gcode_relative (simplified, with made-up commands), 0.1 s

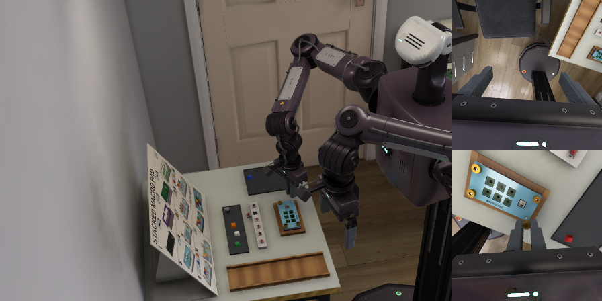R 310 -300 69, 0 0 -100, 32 -95 0, 11. L 403 193 442, 0 0 -100, 0 -100 0, 110. Base. Camera 877 1077 1532, -20 -74 -65, -94 33 -9

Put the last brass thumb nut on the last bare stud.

T1 G91 G1 X0.0 Y0.0 Z0.0 A0.0 B0.0 C0.0 S8.0
